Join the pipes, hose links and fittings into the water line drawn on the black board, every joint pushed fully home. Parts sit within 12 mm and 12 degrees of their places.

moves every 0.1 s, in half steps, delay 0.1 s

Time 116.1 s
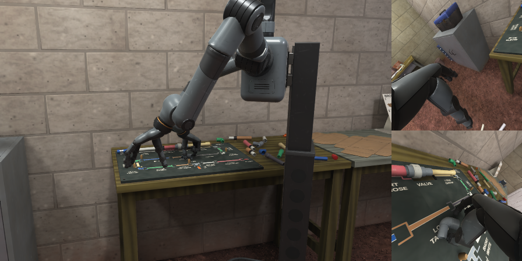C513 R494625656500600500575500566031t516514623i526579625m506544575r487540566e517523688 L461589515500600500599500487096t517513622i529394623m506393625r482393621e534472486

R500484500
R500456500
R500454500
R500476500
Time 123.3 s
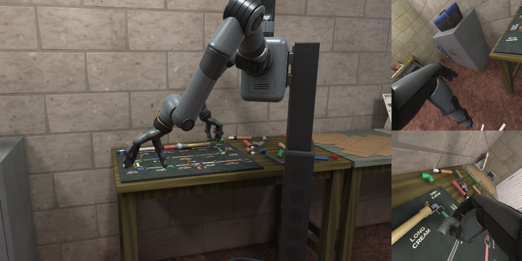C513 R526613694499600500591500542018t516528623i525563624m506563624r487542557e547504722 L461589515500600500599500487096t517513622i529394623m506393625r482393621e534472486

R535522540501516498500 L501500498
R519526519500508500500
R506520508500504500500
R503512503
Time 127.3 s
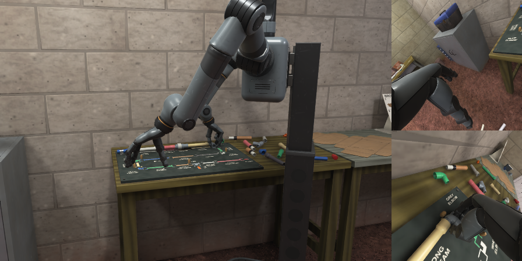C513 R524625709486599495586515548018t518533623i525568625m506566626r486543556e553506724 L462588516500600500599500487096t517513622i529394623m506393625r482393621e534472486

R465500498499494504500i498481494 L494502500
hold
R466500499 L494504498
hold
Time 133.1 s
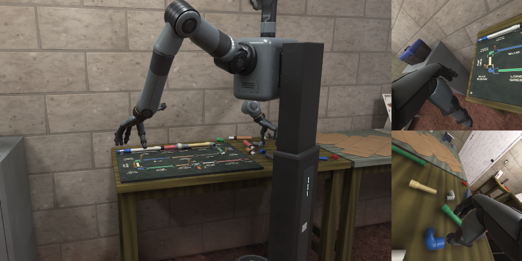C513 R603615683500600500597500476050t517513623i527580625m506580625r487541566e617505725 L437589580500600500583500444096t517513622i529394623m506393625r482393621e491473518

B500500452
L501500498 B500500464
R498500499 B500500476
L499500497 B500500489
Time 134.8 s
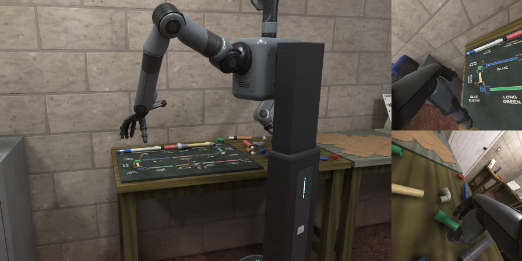C513 R614627680499600500593501462037t517519623i526573625m506573625r487541566e634514718 L436589602500600500574500432096t517513622i529394623m506393625r482393621e479472535

R500510500t500504500i500495500m500495500
Rt500504500i500495500m500495500
Rt500504500i500495500m500495500
Rt500504500i499494500m500495500
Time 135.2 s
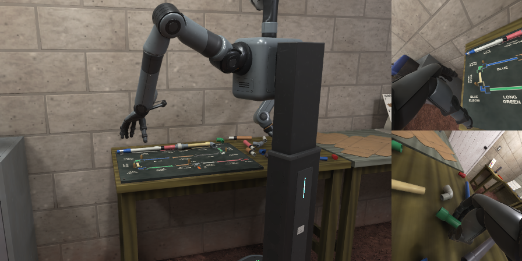C513 R613630680499600501593501462027t517524624i525567625m506567625r487541566e633516718 L436589602500600500574500432096t517513622i529394623m506393625r482393621e479472535

Rt500505500i499494500m500495500
Rt500505500i499494500m500495500
Rt500505500i499493500m500495500
Rt500501499i500497499m500499499
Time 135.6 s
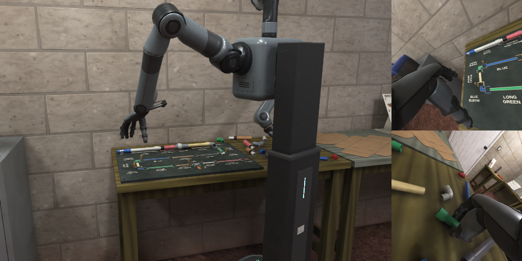C513 R614630679499600501593501462018t517527624i525562625m506561625r487541566e633516718 L436589602500600500574500432096t517513622i529394623m506393625r482393621e479472535

Rt501513496i499493497m500494497r500500499
Rt502526491i499488495m500489494r500500497
Rt504533487i499484493m500486493
Rm500486493r500500497
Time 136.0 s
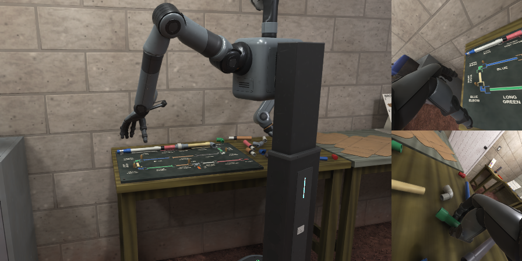C513 R614630680499600501593501462014t517529623i525560625m506560624r487541565e633516718 L436589602500600500574500432096t517513622i529394623m506393625r482393621e479472535

Ri499483494m500485493r500500497
R500496500r500500497
R496474499500502500500r500500497
R488450498500506500500
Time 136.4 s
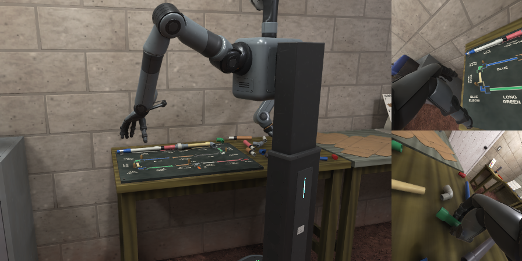C513 R613629680499600501593501462013t517530623i525560625m506560624r487541561e633516718 L436589602500600500574500432096t517513622i529394623m506393625r482393621e479472535

R470438494500518500500i499483493r500501497
R455442490500528500500
R445456489500534500500
R443472488499536497500r500501499
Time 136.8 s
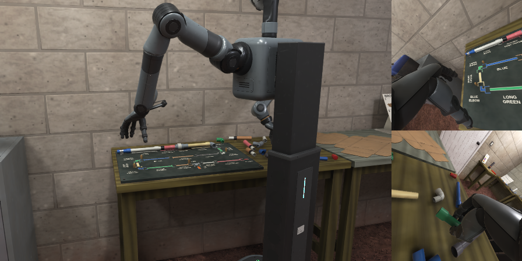C513 R607617678499600501587502451013t517530623i525559625m506559624r487541558e636509718 L436589602500600500574500432096t517513622i529394623m506393625r482393621e479472535

R440484489498536499500
R442492490500536500500e483506505
R443496488500538500500e479506505
R443498488500536500500e482514502
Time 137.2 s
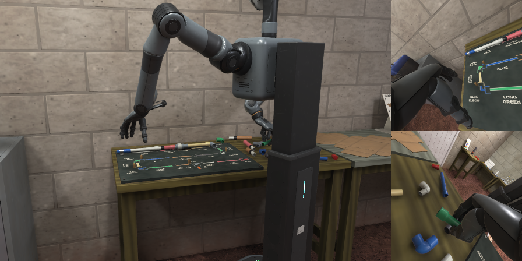C513 R594613676500600501570500429013t517530623i525559625m506559624r486542557e633510719 L436589602500600500574500432096t517513622i529394623m506393625r482393621e479472535

R443500488500536500500e485516501
R443500488499536502500
R441500488501536503500
R443502488502536501500
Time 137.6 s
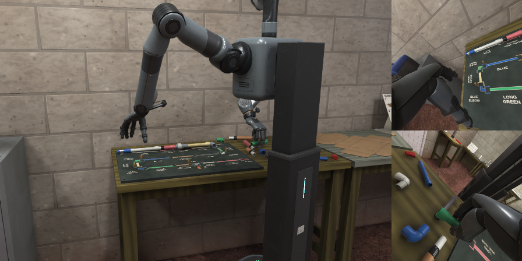C513 R581613673500600500548500412013t517530623i525559625m506559624r486542557e629513720 L436589602500600500574500432096t517513622i529394623m506393625r482393621e479472535

R443500488500536500500
R444500491499536502500
R443500488499536502500
R443500488500536500500
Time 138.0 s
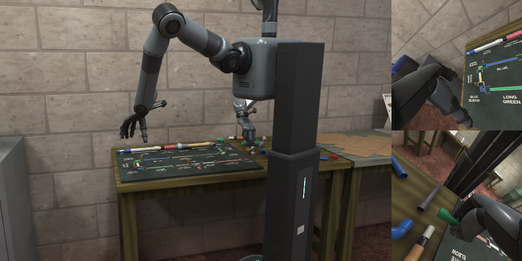C513 R568613670500600501521500402013t517530623i525559625m506559624r486542557e625517719 L436589602500600500574500432096t517513622i529394623m506393625r482393621e479472535

R443502488500536500500
R443504488499536502500
R443508488499536502500
R443516488502536501500
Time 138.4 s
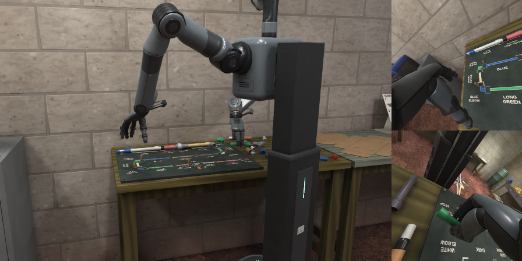C513 R556613668501600500493500400013t517530623i525559625m506559624r486542557e622520719 L436589602500600500574500432096t517513622i529394623m506393625r482393621e479472535

R446530490502534501500
R453542490499530502500
R468546493499520502500
R486542497501510503500
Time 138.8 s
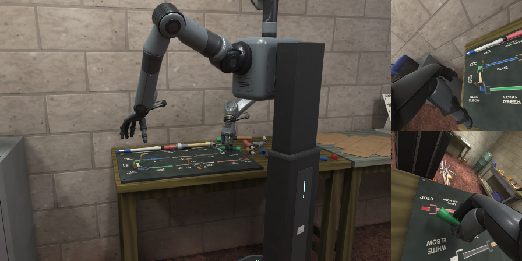C513 R544619665501600500468500405013t517530623i525559625m506559624r486542557e616526717 L436589602500600500574500432096t517513622i529394623m506393625r482393621e479472535

R496530499
R498514499
R501504498500500500500
hold
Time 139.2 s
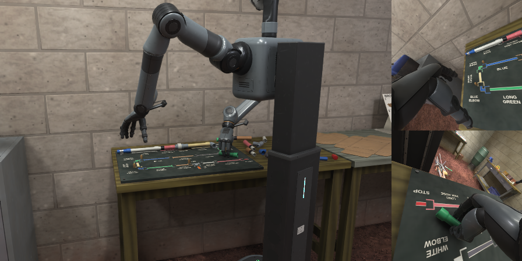C513 R541626665500600500464500407013t517530623i525559625m506559624r486542557e614531716 L436589602500600500574500432096t517513622i529394623m506393625r482393621e479472535

R500500500
hold
Rt504523492i499487495m500489495
Rt501508498i500496499m500496499
Rt500499500i500501500m500501500
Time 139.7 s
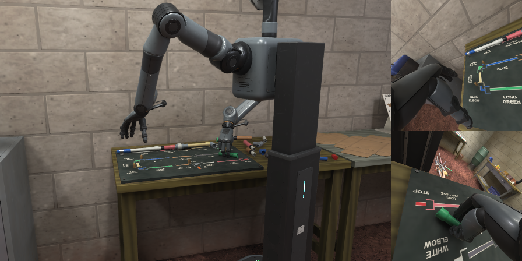C513 R541626665500600500463500407013t517530623i525560625m506559624r486542557e614531715 L436589602500600500574500432096t517513622i529394623m506393625r482393621e479472535

Ri500501500m500501500
Rt500499500i500501500m500502500
Rt500499500i500502500m500502500
Rt500495499i501507499m500506499r500499501
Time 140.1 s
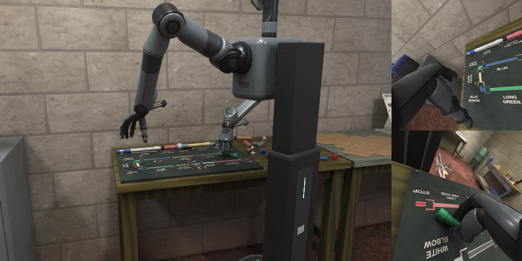C513 R541626665500600500463500407018t517527623i525562625m506562625r486542557e614531715 L436589602500600500574500432096t517513622i529394623m506393625r482393621e479472535

Rt500490500i501513499m500511500r500499505
Rt500486500i501516500m500515500r500498506
Rt500490500i501512500m500512500r500499506
Rt500495500m500507500r500499505
